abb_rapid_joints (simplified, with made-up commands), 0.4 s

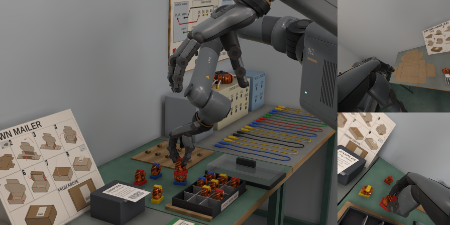R joints 78 77 -103 126 -139 81 -51, 431 -278 123, 4 -5 -100, 65 -76 6, 15, tips 17 30 123, 25 61 125, 6 62 124, -14 42 56. L joints 19 90 17 123 87 -90 38, 494 352 503, 0 0 -100, -100 0 0, 96, tips 17 13 122, 29 -106 123, 6 -107 125, -18 -107 121. Torso joints 738. Base. Camera 690 1203 687, -14 -95 -27, -99 14 1
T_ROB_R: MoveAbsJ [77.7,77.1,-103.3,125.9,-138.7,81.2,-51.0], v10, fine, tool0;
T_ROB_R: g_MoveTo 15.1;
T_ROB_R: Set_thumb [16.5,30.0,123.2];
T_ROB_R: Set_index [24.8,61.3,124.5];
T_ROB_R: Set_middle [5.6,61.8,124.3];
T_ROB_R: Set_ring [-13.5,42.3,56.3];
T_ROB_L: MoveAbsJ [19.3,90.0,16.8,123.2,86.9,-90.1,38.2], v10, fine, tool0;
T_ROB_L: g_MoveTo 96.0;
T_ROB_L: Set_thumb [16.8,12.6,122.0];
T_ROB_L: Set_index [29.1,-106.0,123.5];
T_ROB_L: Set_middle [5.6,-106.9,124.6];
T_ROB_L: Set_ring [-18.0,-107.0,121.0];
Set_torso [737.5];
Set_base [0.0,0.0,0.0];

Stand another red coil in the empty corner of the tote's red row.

T_ROB_R: MoveAbsJ [75.8,58.6,-100.1,131.2,-140.3,94.4,-42.7], v400, fine, tool0;
T_ROB_R: g_MoveTo 0.1;
T_ROB_R: Set_thumb [19.6,55.0,114.2];
T_ROB_R: Set_index [23.8,48.3,119.5];
T_ROB_R: Set_middle [5.6,50.7,119.5];
T_ROB_R: Set_ring [-13.4,42.4,56.2];
T_ROB_L: MoveAbsJ [19.2,89.9,16.8,123.1,86.9,-90.1,38.1], v10, fine, tool0;
Set_base [-0.1,-0.1,0.0];
